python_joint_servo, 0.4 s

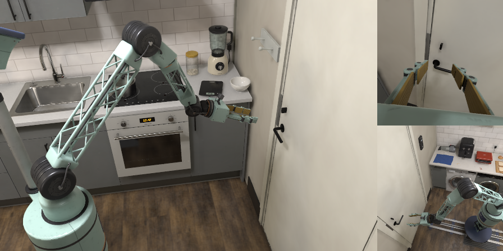R joints 4 43 113 30 -46 -17, 1016 -196 1168, 82 -43 -38, -43 -90 7, 80. Torso joints 237. Base. Camera -166 -1082 2192, 52 61 -60, 74 -67 -4
arm.servo_j([0.072, 0.756, 1.967, 0.532, -0.807, -0.299])
arm.gripper.move(0.080)
torso.move(0.237)
base.move(0.000, 0.000, 0.000)

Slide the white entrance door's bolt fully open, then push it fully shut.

arm.servo_j([0.024, 0.961, 1.799, 0.600, -1.150, -0.244])
arm.gripper.move(0.074)
